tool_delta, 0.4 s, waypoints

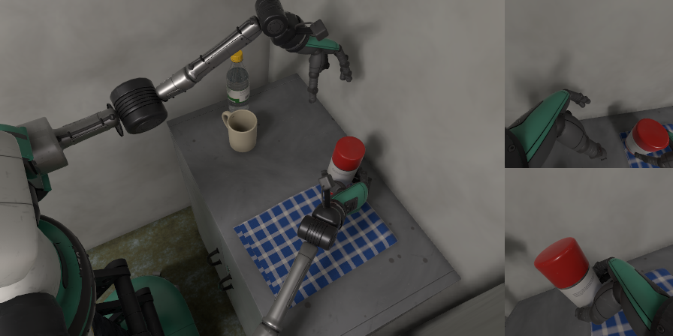R 217 786 486, -8 46 88, 100 1 9, 58, tips 14 7 124, 21 79 125, 4 81 126, -12 81 122, -27 76 109. L 172 617 608, 25 91 -33, -76 -3 -65, 92, tips 15 7 124, 24 -100 126, 6 -100 126, -10 -40 66, -21 -39 59. Camera 879, 0 84 54, 100 0 0

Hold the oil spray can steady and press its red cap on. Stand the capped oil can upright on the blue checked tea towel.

R468500482495500503485t504540491i499479495m500487497r501494499l500500500 L500500500500500500499t500499500i500501500m500501500r500500500l500500500
